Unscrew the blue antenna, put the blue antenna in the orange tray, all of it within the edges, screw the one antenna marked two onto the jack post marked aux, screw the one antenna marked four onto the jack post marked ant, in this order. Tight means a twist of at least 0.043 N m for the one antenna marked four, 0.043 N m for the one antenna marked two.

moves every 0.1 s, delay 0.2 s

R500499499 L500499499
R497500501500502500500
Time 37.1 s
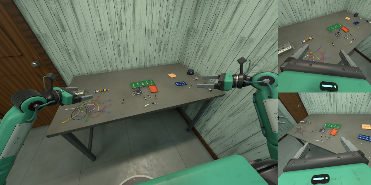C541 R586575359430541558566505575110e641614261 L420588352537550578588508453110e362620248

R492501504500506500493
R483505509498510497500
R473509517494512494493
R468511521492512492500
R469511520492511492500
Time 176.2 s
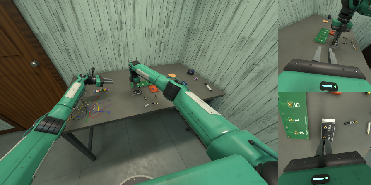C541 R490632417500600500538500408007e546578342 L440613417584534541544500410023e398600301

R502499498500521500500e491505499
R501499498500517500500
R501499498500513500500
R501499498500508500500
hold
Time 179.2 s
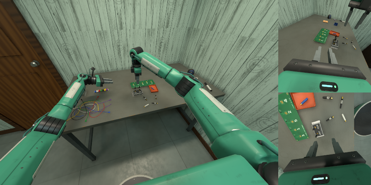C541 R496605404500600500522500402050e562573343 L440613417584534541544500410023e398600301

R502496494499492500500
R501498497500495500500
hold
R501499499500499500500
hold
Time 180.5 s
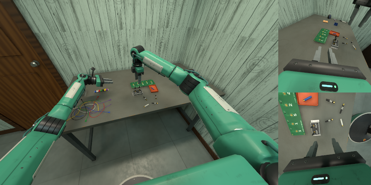C541 R497602401500600500539500408050e568569343 L440613417584534541544500410023e398600301

done
